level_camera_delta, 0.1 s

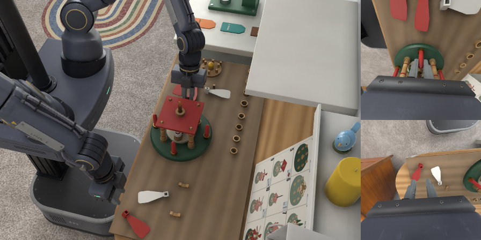R -196 949 440, 13 99 -3, 26 0 97, 26. L -1 1009 822, -6 97 -25, 96 -1 -26, 13. Base. Camera 1106, -2 81 59, 100 3 0

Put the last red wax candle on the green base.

R500500500 L500508500500500500494 B500500500
